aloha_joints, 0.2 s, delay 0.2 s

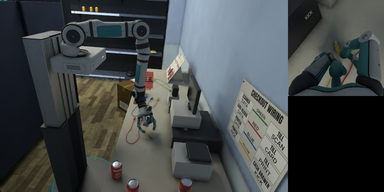R joints -18 78 106 70 -46 151, 504 -36 47, 39 -59 -71, -80 17 -58, 48, tips 0 29 100, 25 -8 108, 23 31 146, 17 -23 69, -35 -11 146. Torso joints 981. Base. Camera 507 -940 760, -5 88 -46, 99 9 5
[-0.309, 1.365, 1.851, 1.228, -0.805, 2.629, 0.30, 0.000, 0.029, 0.100, 0.025, -0.008, 0.108, 0.023, 0.031, 0.146, 0.017, -0.023, 0.069, -0.035, -0.011, 0.146, 0.981, 0.000, 0.000, 0.000]

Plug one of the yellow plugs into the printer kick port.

[-0.357, 1.364, 1.863, 1.263, -0.806, 2.637, 0.32, 0.000, 0.032, 0.090, 0.025, -0.009, 0.109, 0.023, 0.031, 0.146, 0.017, -0.023, 0.069, -0.036, -0.012, 0.147, 0.981, 0.000, 0.000, 0.000]
